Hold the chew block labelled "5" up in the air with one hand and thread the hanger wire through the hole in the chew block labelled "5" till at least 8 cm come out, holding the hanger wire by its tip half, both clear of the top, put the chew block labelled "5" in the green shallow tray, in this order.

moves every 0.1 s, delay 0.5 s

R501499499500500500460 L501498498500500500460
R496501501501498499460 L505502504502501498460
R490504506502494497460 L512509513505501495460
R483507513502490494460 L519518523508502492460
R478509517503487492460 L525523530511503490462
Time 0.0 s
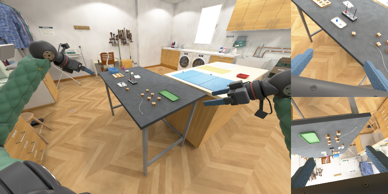C531 R576558344444558559428500431110e658628260 L407546406525564573593505464110e330600304

R474511519504485491460 L528526534511504489500
R474512519504484491468e483499525 L530526534510503489500
R475511519504484491500 L530526534509503491500
R475511518504484491500 L530528533507503493500
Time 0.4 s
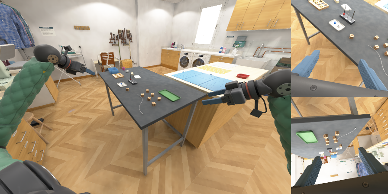C531 R571561348442561554436506424055e656628264 L413552413531556577593500462055e331605304

R475511518504485491500 L529528533504502495500e507501515
R475511519504485491500 L528528534501501497500e505492520
R476511519503485491500 L527528534498500500500e506485527
R477510518503485491500 L527528533495499503500e509481534
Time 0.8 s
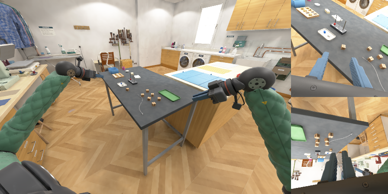C531 R561566356439565545454516413013e651626273 L423562426541542581591493458046e336614304

R480510516503487492500 L525525529494499505500e506474534
R482508514503488493500 L521522525493499505500e509478533
R484507512503490494500 L517520521492498506500e523504533
R484507513503489494500 L517521522491498507500e544532538
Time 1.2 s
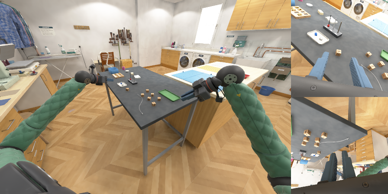C531 R549572365440573533480526406013e645622284 L437577442543540581590490457046e339612312

R482509515502488493500 L521523525489498508500e555537543
R480509517502487492500 L522523526488497509500e550521544
R478510518503486491500 L519520523488497509500e540506539
R478510518504485490500e485480523 L514515517490497508500
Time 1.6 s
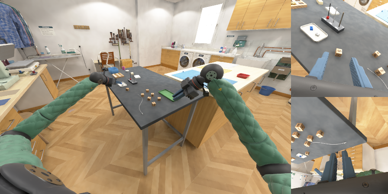C531 R541576372442578525500531405013e640618292 L445587453538552577591493460046e344606324

R478510517503485490500e492468522 L510510511493498505500
R479510518503485491500e490469522 L507506506496499503500
R479510519503485491500 L503501502498499502500
R478510519503485491500
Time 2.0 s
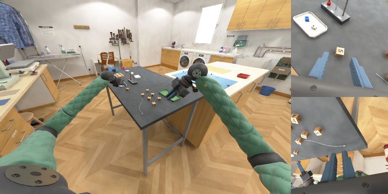C531 R532581379448584517523532408013e633613300 L454597463528569567593498464046e362615340

R478510519502484490500e479473523
R481510518502485491500e484466521
R484507516502488492500e484472518
R488506512502490494500 L501497498
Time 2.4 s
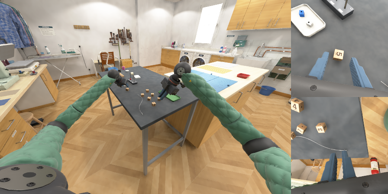C531 R525585387456589510544531416013e629601309 L456600466523573564594500465046e369615346

R490504508502492496500
R495502505501495497500
hold
R500498500
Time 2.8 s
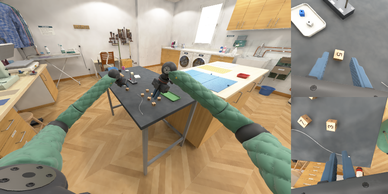C531 R517590395467594504565525428013e622589318 L456600466523574564594500466046e369614346

R500498499
hold
hold
hold
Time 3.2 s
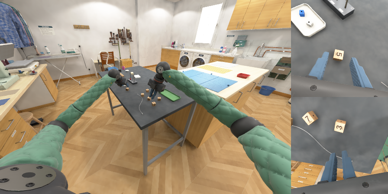C531 R514592398471596502571523434013e618586320 L456599466523573564594500466046e369614346

R501497497 L501497498
hold
R501497498 L501497498
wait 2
L501499499
L502508504
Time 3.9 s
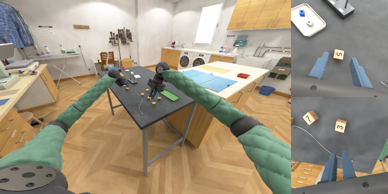C531 R514591398471596503571523434013e619586320 L456599466523573564594500466046e369614346

L503517508500501500500
L504521510
L504519509
L504514505
R501498498 L502510503
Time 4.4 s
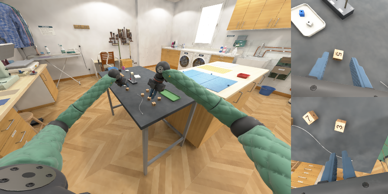C531 R514591398471596503571523434013e618586321 L457601467523573564594500466046e369615346

L501505502
L501503501
hold
hold
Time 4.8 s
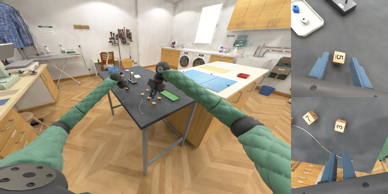C531 R514591398471596502571523434013e618586320 L458609470524574563594500465046e372618346

L500498499501500500460
L500498499501500500460
L500498499500500500460
L501498499500500500475
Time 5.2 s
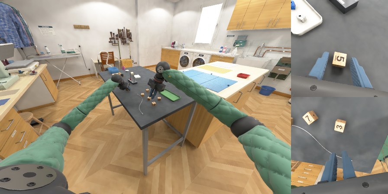C531 R514591398471596503571523434013e619586320 L458612472524574564594500465046e372619346

L501496498
L500490498
L500481498
L501469497
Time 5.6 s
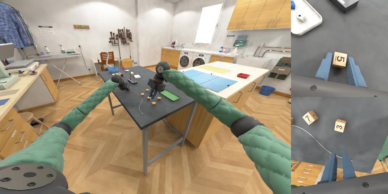C531 R514591398471596503571523434013e619586320 L458612472524573564594500465024e372619345

L501460496500501500500
L501465494501506503500
L501476492502511505500
L501484492503514507500
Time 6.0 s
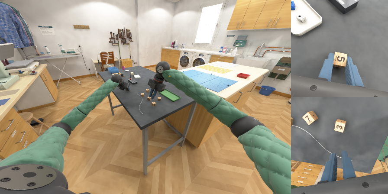C531 R514591398471596503571523434013e619586320 L458610472524573564594500465024e372618346

R499499499 L502486492503516508500
R495502504501497498500 L503487491503517509500e498493502
R491506510501493496500 L503487490503517508500
R486510515502489493500 L501487490503517508500
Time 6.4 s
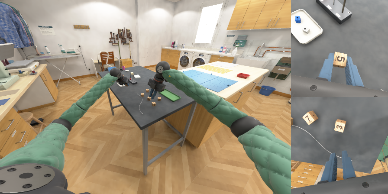C531 R514591398471596503571523434013e618586320 L459597470525573563592503460024e371612349

R483513519502487492500 L501487490503517508500
R482513520502485491500 L502487490503517508500
R483513520502485491500 L502488489503516508500
R482512519502486492500 L502488489503516509500
